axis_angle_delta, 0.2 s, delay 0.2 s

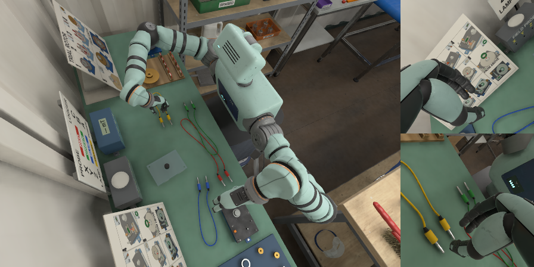R 448 -81 104, 6 9 -99, -98 -17 -8, 23, tips 13 21 105, 18 57 105, 3 57 105. L 406 385 291, 0 0 -100, -100 0 0, 23, tips 13 -21 105, 18 -57 105, 4 -57 105. Base. Camera 551 390 859, -27 -35 -90, -90 43 10

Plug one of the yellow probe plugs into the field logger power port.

right position: -0.6 -0.8 -0.8; rotation: -0.46 0.35 -0.82 10.5; thumb: 0.0 0.0 0.0; index: 0.0 0.0 0.0; middle: 0.0 -0.1 0.0
left position: 0.0 0.0 0.0; gripper: 2.3; thumb: 0.0 0.0 0.0; index: 0.0 0.0 0.0; middle: 0.0 0.0 0.0
base: 0.0 0.0 0.0
